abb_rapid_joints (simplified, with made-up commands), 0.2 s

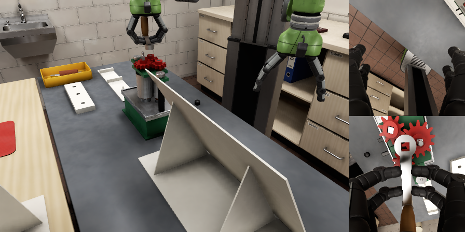R joints -12 -6 80 44 106 164 156, 513 -103 1105, 0 0 -100, 79 -62 0, 11, tips 18 -14 130, 18 13 129, -18 13 130, -18 -14 130. L joints 20 -20 80 55 113 156 -159, 455 337 1059, 0 0 -100, 32 -95 0, 126, tips 18 74 147, 18 -74 147, -18 -74 147, -18 74 147. Torso joints 835. Base. Camera 1094 508 1345, -65 -56 -52, -65 76 -1
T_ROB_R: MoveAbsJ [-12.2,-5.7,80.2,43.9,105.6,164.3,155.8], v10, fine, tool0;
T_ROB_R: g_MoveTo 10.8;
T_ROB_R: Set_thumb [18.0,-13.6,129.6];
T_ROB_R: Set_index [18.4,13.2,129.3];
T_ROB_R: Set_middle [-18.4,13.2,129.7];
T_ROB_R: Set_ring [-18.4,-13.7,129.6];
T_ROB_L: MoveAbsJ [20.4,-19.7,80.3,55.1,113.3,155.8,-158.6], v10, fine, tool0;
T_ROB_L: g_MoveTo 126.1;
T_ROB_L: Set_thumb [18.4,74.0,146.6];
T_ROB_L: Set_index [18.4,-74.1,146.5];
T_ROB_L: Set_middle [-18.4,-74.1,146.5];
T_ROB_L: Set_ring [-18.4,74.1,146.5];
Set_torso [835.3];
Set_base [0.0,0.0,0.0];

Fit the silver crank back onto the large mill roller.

T_ROB_R: MoveAbsJ [-10.6,-2.3,76.8,43.4,106.9,162.9,154.5], v100, fine, tool0;
T_ROB_R: g_MoveTo 0.0;
T_ROB_R: Set_thumb [18.2,0.3,120.5];
T_ROB_R: Set_index [18.4,-8.9,114.4];
T_ROB_R: Set_middle [-18.4,-8.9,114.7];
T_ROB_R: Set_ring [-18.4,8.2,114.5];
